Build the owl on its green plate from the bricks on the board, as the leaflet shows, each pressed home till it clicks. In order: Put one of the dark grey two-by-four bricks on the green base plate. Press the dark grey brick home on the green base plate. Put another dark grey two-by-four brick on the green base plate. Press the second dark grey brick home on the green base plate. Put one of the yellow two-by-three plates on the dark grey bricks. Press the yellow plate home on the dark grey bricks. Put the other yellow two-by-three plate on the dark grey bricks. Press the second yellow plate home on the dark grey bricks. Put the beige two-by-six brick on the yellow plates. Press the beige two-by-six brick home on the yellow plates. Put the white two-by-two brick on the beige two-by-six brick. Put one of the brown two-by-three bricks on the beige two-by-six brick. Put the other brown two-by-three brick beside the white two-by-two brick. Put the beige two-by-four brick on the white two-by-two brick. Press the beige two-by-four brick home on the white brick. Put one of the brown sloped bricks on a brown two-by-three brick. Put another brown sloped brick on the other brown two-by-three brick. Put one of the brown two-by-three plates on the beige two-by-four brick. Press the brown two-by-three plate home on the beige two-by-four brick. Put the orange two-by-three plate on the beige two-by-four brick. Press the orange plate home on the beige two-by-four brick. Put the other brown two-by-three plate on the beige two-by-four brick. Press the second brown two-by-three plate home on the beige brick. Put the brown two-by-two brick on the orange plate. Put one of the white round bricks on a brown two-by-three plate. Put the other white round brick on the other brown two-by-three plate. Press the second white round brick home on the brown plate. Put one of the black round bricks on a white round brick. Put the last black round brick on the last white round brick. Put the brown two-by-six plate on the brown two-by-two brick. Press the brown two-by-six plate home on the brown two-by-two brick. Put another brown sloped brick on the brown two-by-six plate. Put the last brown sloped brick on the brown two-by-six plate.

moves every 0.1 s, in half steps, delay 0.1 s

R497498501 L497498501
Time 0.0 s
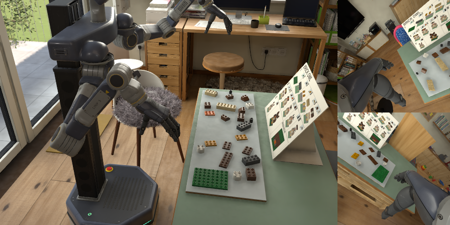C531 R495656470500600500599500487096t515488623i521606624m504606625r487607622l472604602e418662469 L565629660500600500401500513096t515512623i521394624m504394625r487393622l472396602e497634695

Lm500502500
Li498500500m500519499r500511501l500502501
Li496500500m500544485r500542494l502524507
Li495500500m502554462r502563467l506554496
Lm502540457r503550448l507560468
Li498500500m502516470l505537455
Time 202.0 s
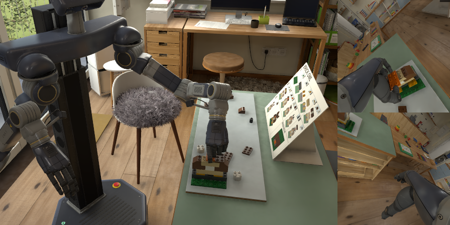C531 R420679438500600500577500436096t515488623i521606624m504606625r487607622l472604602e348683470 L540687477500600500513500599027t516482607i517425607m506455563r490457556l478458551e522668568

L499510502
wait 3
L500506504t500497499i500503500
Lt500499500i500500501
L499502502t499502500i500499500
L499498502t500503501i500497500
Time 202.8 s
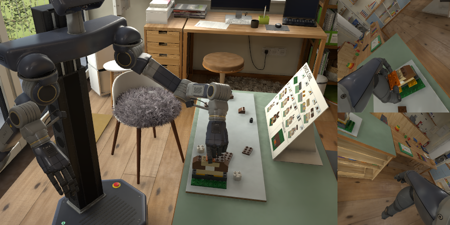C531 R420679438500600500577500436096t515488623i521606624m504606625r487607622l472604602e348683470 L540688477500600500513500599027t516482607i517425607m506455563r490457556l478458551e522668568

L499490502t499505503i499496503
L499480502m500500501
L498478495t500502501i499498502m500501505r500501502l500501501
L498482483m500502507r500502506l501502505
L495492460m500502508r500502504l500501504
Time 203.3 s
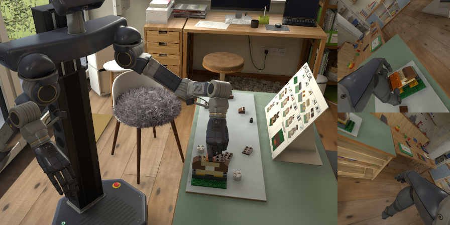C531 R420679438500600500577500436096t515488623i521606624m504606625r487607622l472604602e348683470 L540685477500600500513500599034t515487610i516420610m506455564r490457556l478459551e522666567

L495500444m500500506r500502506l500501503
L496508459r500501505l501502503
L498512487m500499502e499498497
L501516503m500500501r500500502l501501502
L502516505r500500501
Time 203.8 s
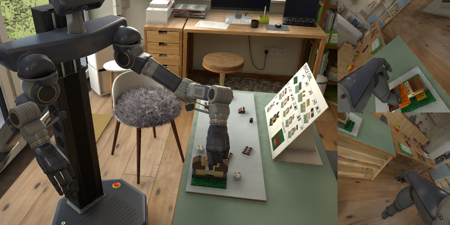C531 R420679437500600500577500436096t515488623i521606624m504606625r487607622l472604602e348683470 L539686467500600501513499599034t515487609i515420610m506456573r490460565l479462557e522663559

L500520504l500499501
L499524502t500500501
L499530502l500499501
L501534503t500500502
L503534504
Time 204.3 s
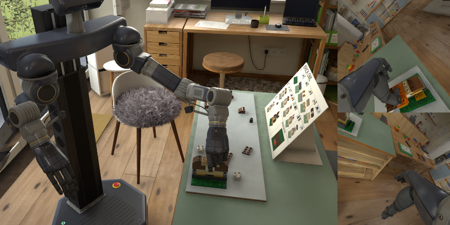C531 R420679438500600500577500436096t515488623i521606624m504606625r487607622l472604602e348683470 L539687467501600501513499599033t515486608i515420610m506456574r490460566l479461559e522663560

Lt501501503
L503524502
L503514502
L501502503t501501503
L501488503t500501503
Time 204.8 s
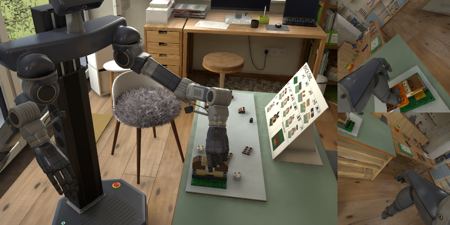C531 R420679438500600500577500436096t515488623i521606624m504606625r487607622l472604602e348683470 L539687467501600502513498599033t516486608i515420610m506456574r490460566l479461559e522663559

L500470504t500501503
L498458503t500501501
L498468503t500500499
L498486503t500499498
hold
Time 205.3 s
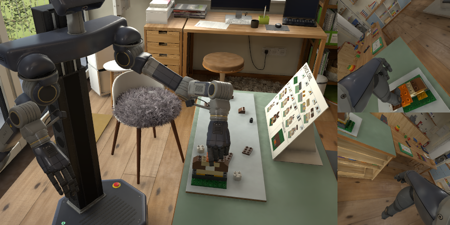C531 R420679438500600500577500436096t515488623i521606624m504606625r487607622l472604602e348683470 L540680467500600501513499599034t516487611i515420610m506456574r490460566l479461559e523660559

hold
hold
L499498502
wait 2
L501484503t499502502i499498503
L504470509
L520476525499504497500
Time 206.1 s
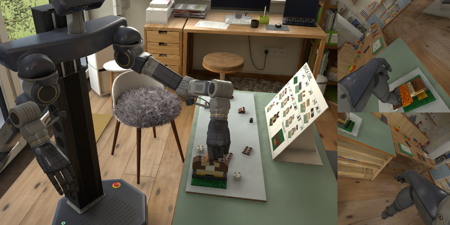C531 R420679438500600500577500436096t515488623i521606624m504606625r487607622l472604602e348683470 L540679467500600501513499599034t516487610i515419611m506456574r490460566l479461559e523660558

L540490548499508497500t500501501i500500501
L557502566498512495500e513498542
L570510580498516492500e515498552
L576516586498518492500
L574522585498520492500
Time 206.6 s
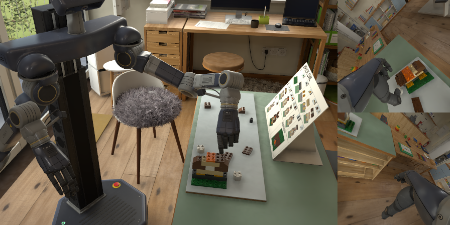C531 R420679438500600500577500436096t515488623i521606624m504606625r487607622l472604602e348683470 L552677481505600499522500598037t515489612i515418613m506456574r490460566l479461559e527658567

L572530584498522492500
L571538581496522491500
L566550578497520489500
L564558575498518492500
L557560566498516492500
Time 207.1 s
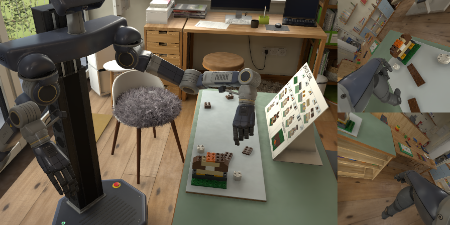C531 R420679438500600500577500436096t515488623i521606624m504606625r487607622l472604602e348683470 L573687503513599494541500591037t515489612i515418613m506456574r490460566l479461559e527660577

L547560556498514492500
L530552537498510495500
L514538517
L503520506
hold
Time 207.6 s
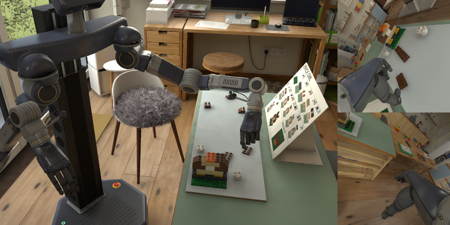C531 R420679438500600500577500436096t515488623i521606624m504606625r487607622l472604602e348683470 L584702516516598490550500586037t515489612i515418613m506456574r490460566l479461559e527661579

hold
hold
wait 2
L498500499
hold
L497498501
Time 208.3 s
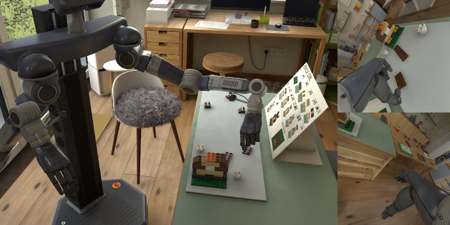C531 R420679438500600500577500436096t515488623i521606624m504606625r487607622l472604602e348683470 L584703516517598491550500587037t515489612i515418613m506456574r490460566l479461559e527661579

hold
L497498501
Le503494502
hold
hold
L502518501
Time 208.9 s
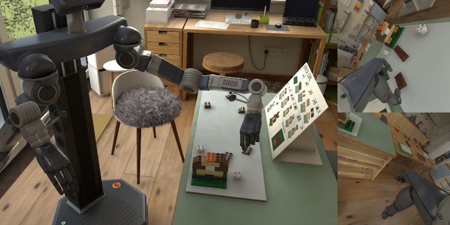C531 R420679438500600500577500436096t515488623i521606624m504606625r487607622l472604602e348683470 L584703515517598491550499586037t515489612i515418613m506456574r490460566l479461559e527660580

L503536499
L500536500497500501500
L499526502
L499512502
hold
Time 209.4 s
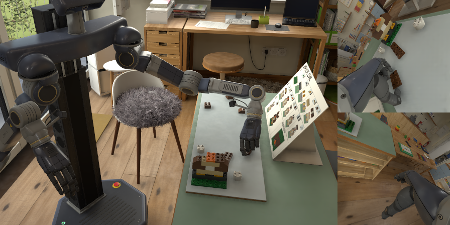C531 R420679438500600500577500436096t515488623i521606624m504606625r487607622l472604602e348683470 L585710515516598489550501587037t515489612i515418613m506456574r490460566l479461559e526662578

hold
hold
Lt501494495i501504495
hold
Li501504496
Lt501496498i501504498
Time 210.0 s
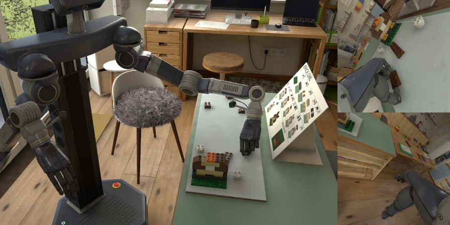C531 R420679438500600500577500436096t515488623i521606624m504606625r487607622l472604602e348683470 L585711515516598490550501587030t516484608i516422609m506456574r490460566l479461559e526662578

Lt501495499
Lt501495500i501505500
Lt500499500i500501500
Lt500497499i501504499m500500498r500500498l500500499
Lt500496498i501505498m500500497r500500497l501500497
Lm500500497r500500497
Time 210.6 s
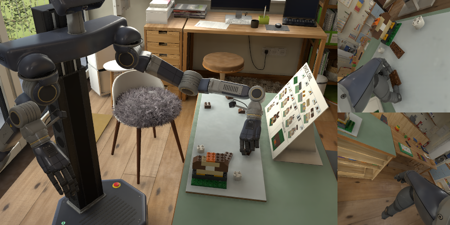C531 R420679438500600500577500436096t515488623i521606624m504606625r487607622l472604602e348683470 L585710515516598490550501587026t517482607i516424608m506456573r490460565l479461559e526662578

Lt500495499m500500497r500500497l501499497
L497500501i500506499m500500497r500500497
Lm500500497r500500497l500500498
Lm500500497r500500497l500500498
hold
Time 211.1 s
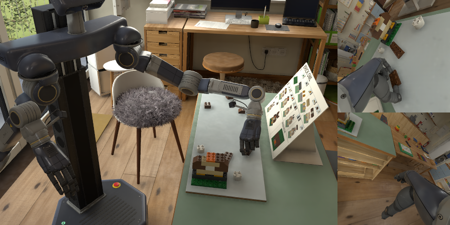C531 R420679438500600500577500436096t515488623i521606624m504606625r487607622l472604602e348683470 L584710515516598490550501587026t516482607i516424608m506456568r490460561l479460555e526662578

Lm500500497r500499497l500499498
hold
L499496502m500500497l500499498
L499492502
L499486502m500499499r499499499l500499499
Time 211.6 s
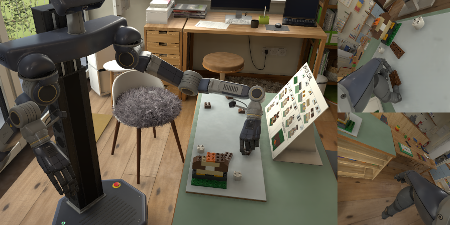C531 R420679438500600500577500436096t515488623i521606624m504606625r487607622l472604602e348683470 L584710515516598490550501587026t516482607i516425608m506456564r490459557l478459551e526662578

L498480499
L493468496
L484454491500496500500r500498499
L461442476500492500500
L438434459500488500500e492518518
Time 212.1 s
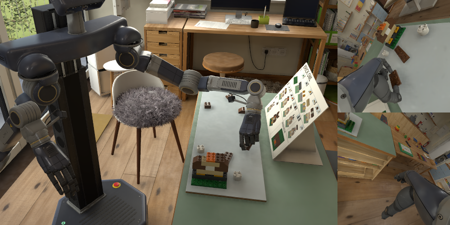C531 R420679438500600500577500436096t515488623i521606624m504606625r487607622l472604602e348683470 L582701514517598490548501588027t516482607i516425608m506455563r490457556l478458551e526662580

L422434447500484500500
L414438440500480500500
L409448438500478500500
L406460434502478501500
L403472432501480503500e493510475
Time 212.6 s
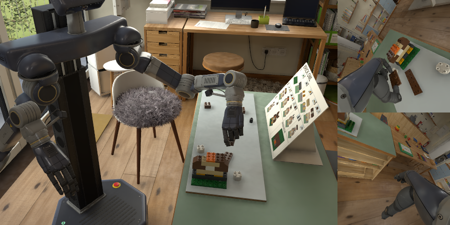C531 R420679438500600500577500436096t515488623i521606624m504606625r487607622l472604602e348683470 L560685498519598494532500595027t516482607i516425608m506455563r490457555l478458551e523668581

L400482433499482502500e493508471
L405492436500482500500e492510466
L416498441500486500500e491508463
L440506460497492501500
L464512478499496502500
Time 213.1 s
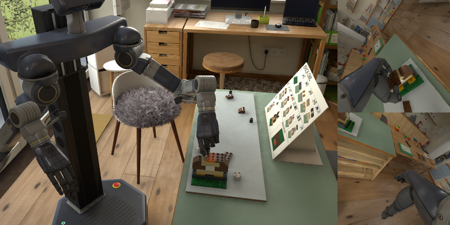C531 R420679437500600500577500436096t515488623i521606624m504606625r487607622l472604602e348683470 L535682480519598497517500598027t516482607i516425608m506455563r490457555l478458551e521670573

L483510493500498500500
L496502500
hold
hold
L499500502
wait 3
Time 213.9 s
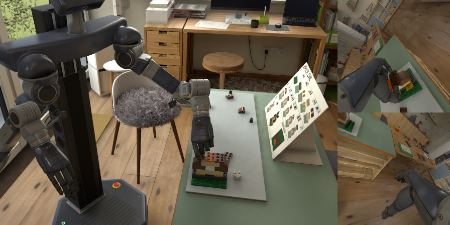C531 R420679438500600500577500436096t515488623i521606624m504606625r487607622l472604602e348683470 L532684478519598497516500599027t516482607i516425608m506455563r490457555l478458551e520672571

hold
hold
L501498503
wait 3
L505506503
L509512505500502500500
L507508504
hold
hold
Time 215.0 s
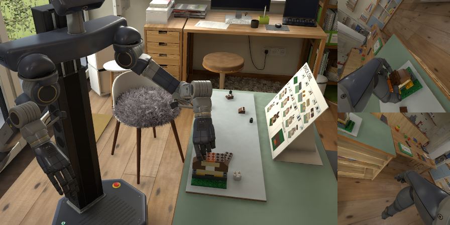C531 R420679438500600500577500436096t515488623i521606624m504606625r487607622l472604602e348683470 L533686478519598497516500599027t516482607i516425608m506455563r490457555l478458551e520672571

L499500502
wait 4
L498500503
hold
L499500502500498500500
L499502502
L499504502
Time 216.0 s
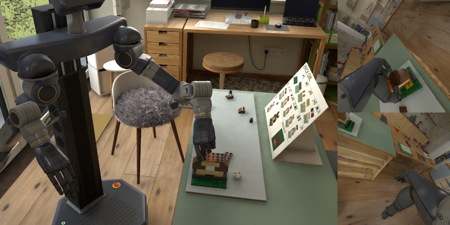C531 R420679438500600500577500436096t515488623i521606624m504606625r487607622l472604602e348683470 L533686478519598498516499599027t516482607i516425608m506455563r490457555l478458551e520673571

L501504503
L499506502
L499510502
L499512502
hold
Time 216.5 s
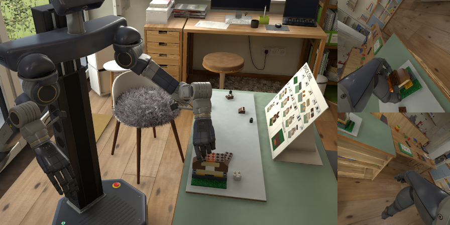C531 R420679438500600500577500436096t515488623i521606624m504606625r487607622l472604602e348683470 L533687478519598497516500599027t516482607i516425607m506455563r490457555l478458551e519673572

L499508502
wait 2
L499506502t500497500i501503500
L499504502t500499500i500501500
L499502502t499502500i500498500
L499498502t499503501i499497501
L499488502t499505503i499496503
L499478502
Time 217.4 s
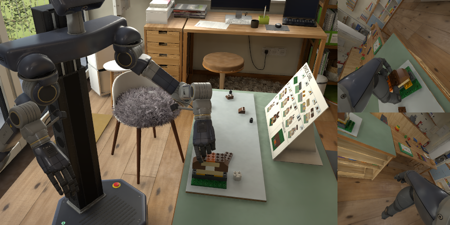C531 R420679437500600500577500436096t515488623i521606624m504606625r487607622l472604602e348683470 L533688478519598498516499599029t516484607i516423607m506455563r490457555l478458551e519673571

L498478495m500501505r500502504l500502504
L496482482m500500506l500501503
L493492459m500500506r500502507l501502506
L493500443m500500506r500500504l501500503
L495508460m500501505r500500502l500500503
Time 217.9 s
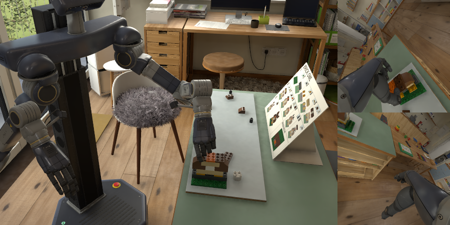C531 R420679438500600500577500436096t515488623i521606624m504606625r487607622l472604602e348683470 L533684473519598498516499599034t515487610i515420610m506456569r490459560l478460555e521670566

L498512487r500500502l500500502
L499516502
L500518504r500500502
L503522504t501500500r500500502l501500501
L503528502e497508510
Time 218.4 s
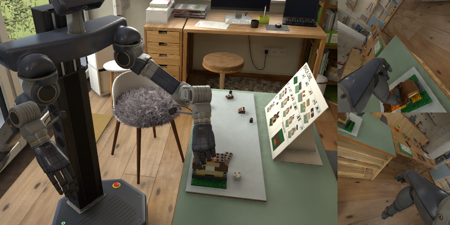C531 R420679438500600500577500436096t515488623i521606624m504606625r487607622l472604602e348683470 L532686468519598497516500599033t514486608i515420610m506457574r490459564l478460558e520669563

L503534502t502501502r500501501
L503536502t502501502
hold
Lt504501503
L504526500
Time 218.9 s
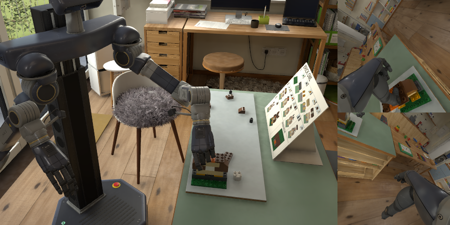C531 R420679438500600500577500436096t515488623i521606624m504606625r487607622l472604602e348683470 L532687468521598498515498599032t513486608i515420610m506457574r490460566l479460559e520669563

L503516502
L503504502t505501504
L501492503
L500474504
L497458505
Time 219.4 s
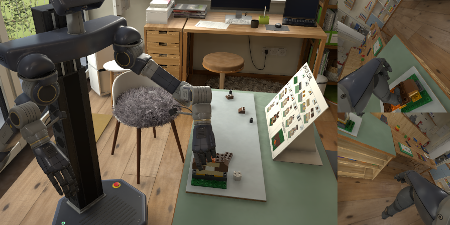C531 R420679437500600500577500436096t515488623i521606624m504606625r487607622l472604602e348683470 L532686468519598499516498599033t517487611i515420610m506457574r490460566l479460559e520668562

L498468503t498500498
L499488502t497499498
hold
L501498503
hold
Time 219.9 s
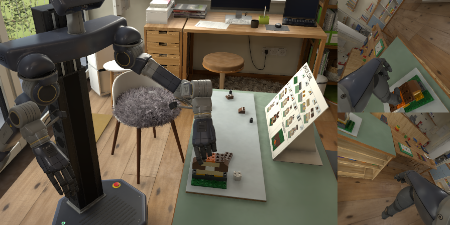C531 R420679437500600500577500436096t515488623i521606624m504606625r487607622l472604602e348683470 L532680468519598498516499599033t516486610i515420610m506457574r490460566l479460559e521666562

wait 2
Lt500501500i500499502m500500501
Lt501505507i501493509m499499512
Lt502512513i502484514m499487534
Lt498520512i506479511m499456547
Lt499520506i506487505m501443536
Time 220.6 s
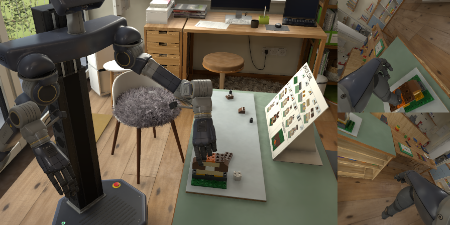C531 R420679438500600500577500436096t515488623i521606624m504606625r487607622l472604602e348683470 L532680468519598498516499599044t516492617i516411620m505455590r490460566l479460559e521666562

Lt501513501m501458515
Lt500506499i503497499m501476501
hold
Lt499500500
L498490503t500492501i501511501m500510500
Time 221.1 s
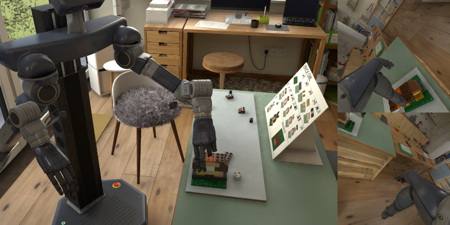C531 R420679438500600500577500436096t515488623i521606624m504606625r487607622l472604602e348683470 L532680468519598498516499599096t515512623i523395624m506396625r490460566l479460559e521666562

L499476506t500484501i500516501m500512500
L502472522500496500500t500486501i500514501m500512500
L507480550499488502500t500488500i500512500m500512500
L512492580499478502500t500487500i500512500m500512500e503522559
L515500605501472503500t500487500i500511500m500512500
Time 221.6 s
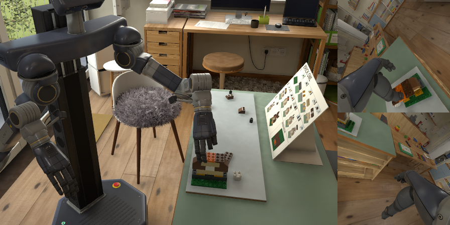C531 R420679437500600500577500436096t515488623i521606624m504606625r487607622l472604602e348683470 L533676473519598498511500599070t515496624i524412626m506410625r490460566l479460559e522666565

L515504616500466504500t500499500i500500499m500501500
L516504619500462504500t500490499i500505499m500505499r500500499l500500499
L516506619502458505500t500499500i500504500m500504500r500499500l500501501
L516506619501456507500t500496500
L516506619499454506500t500494499i500503500m500503499l500500501e462532568
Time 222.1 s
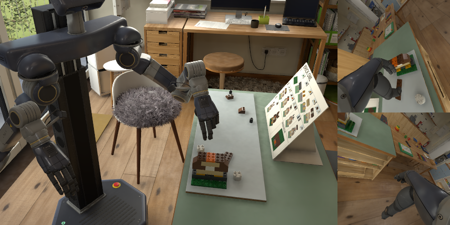C531 R420679438500600500577500436096t515488623i521606624m504606625r487607622l472604602e348683470 L537676504515599503478501598045t515482624i524424625m506421625r490460565l479461559e518676586

L516508619500452504500t501478495i499510498m500509497r500500498l500499498
L515510621500450504500t500496500i500502500m500503500r500501500l500500499
L518512620499450506500t500507502i500496501m500499502
L518516620497450505500i501494501r500500501l500500501
L516520619497450505500
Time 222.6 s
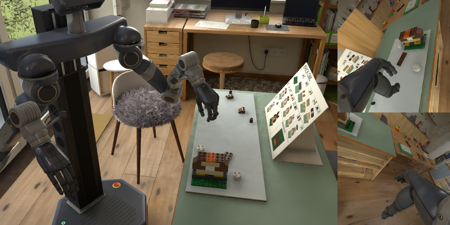C531 R420679438500600500577500436096t515488623i521606624m504606625r487607622l472604602e348683470 L541679537508600506437501577033t515475624i523428625m506427625r490460566l478461559e504686602

L516524619498450503500t500502500e433530529
L517526617498452503500
L514526618498454503500
L516526619496456503500
L517526617496458503500
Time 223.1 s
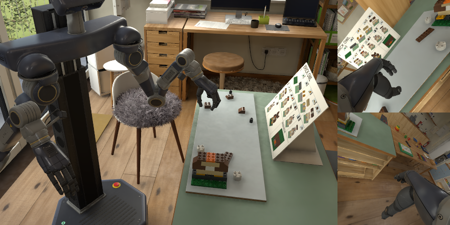C531 R420679438500600500577500436096t515488623i521606624m504606625r487607622l472604602e348683470 L546685570502600504408500540041t515481625i524425625m506425626r490460566l478461559e485695608

L515528616497460501500
L514528613498466499500
L513526604498470499500e477508487
L510524581500478500500e489510478
L505526549500488500500e491510475
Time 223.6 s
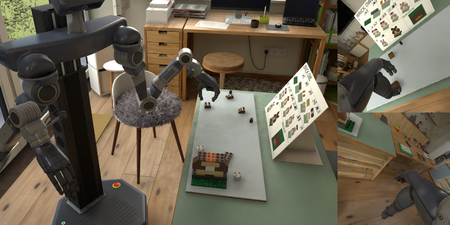C531 R420679438500600500577500436096t515488623i521606624m504606625r487607622l472604602e348683470 L550693601501600500400501506041t515481625i524425625m506425626r490460566l478461560e474699606

L502520522500494500500e492506482
hold
L499500502
L499500502
hold
hold
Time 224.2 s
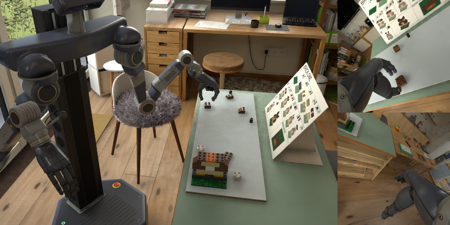C531 R420679438500600500577500436096t515488623i521606624m504606625r487607622l472604602e348683470 L551697608500600500400500500041t515481625i524425625m506425626r490460566l478461560e472701602

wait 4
L498500499
hold
hold
hold
L500516500
L503534499
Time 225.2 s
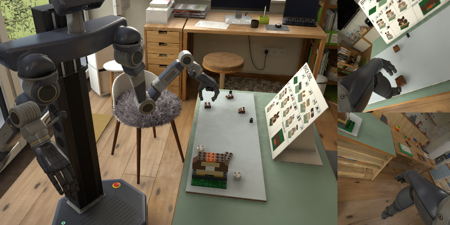C531 R420679438500600500577500436096t515488623i521606624m504606625r487607622l472604602e348683470 L551698608500600500400500500041t515481625i524425625m506425626r490460566l478461559e472701602

L500536500e483510470
L499528502e486508472
L497514501
L499504502
L499500502
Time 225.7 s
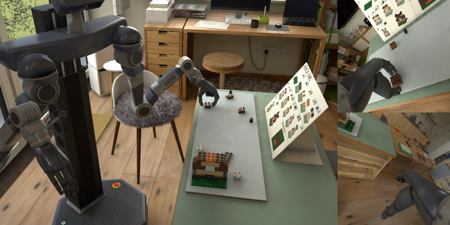C531 R420679438500600500577500436096t515488623i521606624m504606625r487607622l472604602e348683470 L551705607500600500400500500041t515481625i524425625m506425626r490460566l478461559e468703596

hold
Lt500495500i500504500m500505500
Lt500494500i500505500m500506500
Li500505500m500506499
Lt500495499i500505500m500506499
Lt500495500i500505500m500506500
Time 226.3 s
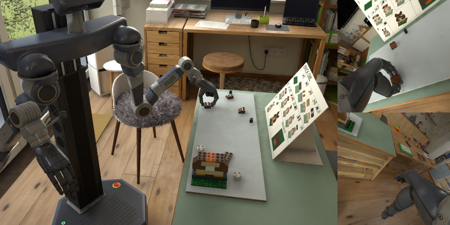C531 R420679438500600500577500436096t515488623i521606624m504606625r487607622l472604602e348683470 L551705607500600500400500500030t515476625i524430625m506431625r490460566l478461559e468703596

Lt499500500i500505500m501500500
Lt500494499i499502500m500502499
Lt501486496i499504498m500505497r500500497l501500498
L499496502t502481495i499506498m500508497
L498480499i499507498r500500497l501500497
